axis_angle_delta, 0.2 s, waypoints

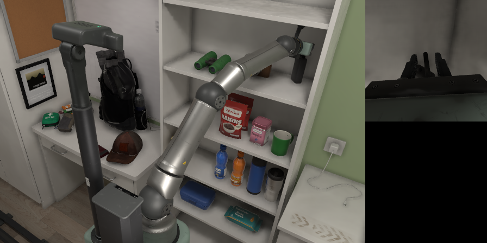R 807 -224 756, 96 -18 -23, -19 -98 0, 36. Base. Camera -528 -431 1162, 73 43 -54, 52 -85 3

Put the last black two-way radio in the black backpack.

position: 0.8 -0.2 0.0; rotation: -0.62 0.71 -0.33 0.4
base: 0.0 0.0 0.0
